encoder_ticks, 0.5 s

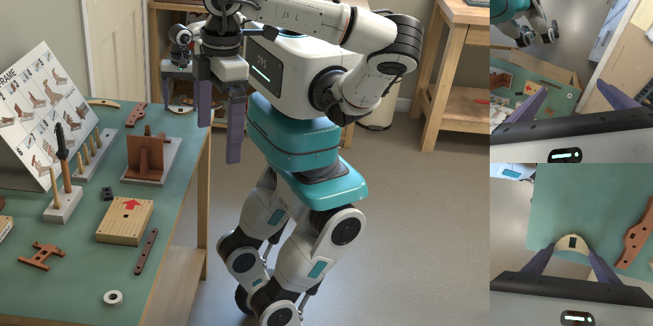R joints 104 124 -114 129 -104 85 -62, 196 -493 13, 0 0 -100, 93 -37 0, 87. L joints -18 136 37 87 133 -102 24, 408 345 379, 0 0 -100, 0 100 0, 128. Torso joints 324. Base. Camera 742 1130 864, -38 -76 -53, -91 42 6
3226,3462,749,3512,863,3012,1347,87,1847,3593,2473,3033,3565,892,2317,128,324,0,0,2048

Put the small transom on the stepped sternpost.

3243,3442,817,3549,914,3087,1398,77,1845,3594,2473,3031,3565,891,2316,128,324,0,0,2048
